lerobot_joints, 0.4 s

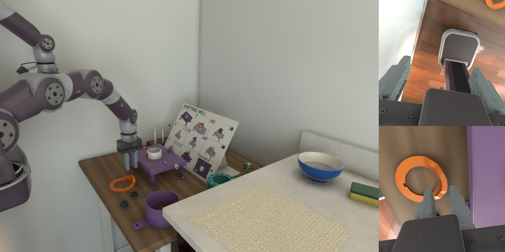R joints -25 70 8 55 0 46 -56, 542 38 81, 0 0 -100, 99 -16 0, 26. L joints 9 -6 14 121 0 51 -9, 332 235 358, 0 0 -100, 0 -100 0, 94. Torso joints 774. Base. Camera 9 -834 599, 68 66 -32, 70 -71 1
{"right_j1.pos": -25.2, "right_j2.pos": 70.3, "right_j3.pos": 8.2, "right_j4.pos": 55.4, "right_j5.pos": 0.2, "right_j6.pos": 45.9, "right_j7.pos": -56.0, "right_grip.pos": 27, "left_j1.pos": 9.4, "left_j2.pos": -5.7, "left_j3.pos": 14.2, "left_j4.pos": 120.8, "left_j5.pos": -0.2, "left_j6.pos": 50.5, "left_j7.pos": -9.3, "left_grip.pos": 100, "t1.pos": 773.8, "forward.pos": 0.0, "left.pos": 0.0, "turn_left.pos": 0.0}

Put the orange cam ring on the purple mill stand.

{"right_j1.pos": -24.9, "right_j2.pos": 74.1, "right_j3.pos": 7.6, "right_j4.pos": 52.3, "right_j5.pos": 0.2, "right_j6.pos": 45.9, "right_j7.pos": -56.2, "right_grip.pos": 27, "left_j1.pos": 9.4, "left_j2.pos": -5.7, "left_j3.pos": 14.2, "left_j4.pos": 120.8, "left_j5.pos": -0.2, "left_j6.pos": 50.5, "left_j7.pos": -9.3, "left_grip.pos": 100, "t1.pos": 773.7, "forward.pos": 0.2, "left.pos": -0.1, "turn_left.pos": 0.0}
